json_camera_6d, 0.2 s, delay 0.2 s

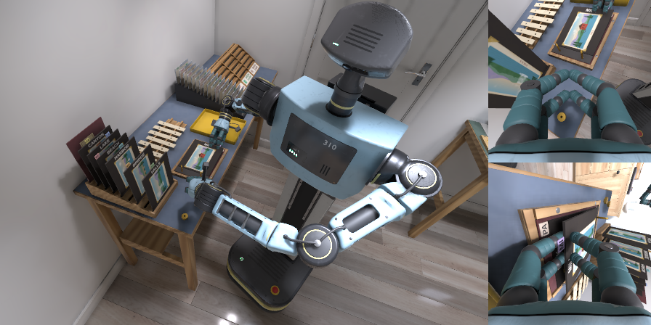R -139 -77 1174, -32 94 -12, -9 -16 -98, 2, tips 19 -10 132, 19 8 130, -19 7 130, -19 -10 132. L -170 77 896, -33 -10 94, 93 12 34, 0, tips 19 6 130, 19 -8 131, -19 -6 130, -19 7 131. Base. Camera 1667, 11 -67 -73
{"right": {"position": [-0.139, -0.077, 1.174], "rotation": [0.942, 0.305, -0.138, -0.092, -0.161, -0.983], "gripper": 0.002, "thumb": [0.019, -0.010, 0.132], "index": [0.019, 0.008, 0.130], "middle": [-0.019, 0.007, 0.130], "ring": [-0.019, -0.010, 0.132]}, "left": {"position": [-0.170, 0.077, 0.896], "rotation": [0.145, -0.988, -0.055, 0.933, 0.118, 0.339], "gripper": 0.000, "thumb": [0.019, 0.006, 0.130], "index": [0.019, -0.008, 0.131], "middle": [-0.019, -0.006, 0.130], "ring": [-0.019, 0.007, 0.131]}, "base": [0.000, 0.000, 0.000]}

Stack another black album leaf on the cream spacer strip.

{"right": {"position": [-0.140, -0.076, 1.176], "rotation": [0.942, 0.306, -0.137, -0.103, -0.124, -0.987], "gripper": 0.000, "thumb": [0.019, -0.006, 0.130], "index": [0.019, 0.005, 0.130], "middle": [-0.019, 0.005, 0.129], "ring": [-0.019, -0.005, 0.130]}, "left": {"position": [-0.170, 0.077, 0.896], "rotation": [0.144, -0.988, -0.056, 0.933, 0.117, 0.339], "gripper": 0.000, "thumb": [0.019, 0.004, 0.130], "index": [0.019, -0.004, 0.129], "middle": [-0.019, -0.002, 0.129], "ring": [-0.019, 0.003, 0.129]}, "base": [0.000, 0.000, 0.000]}
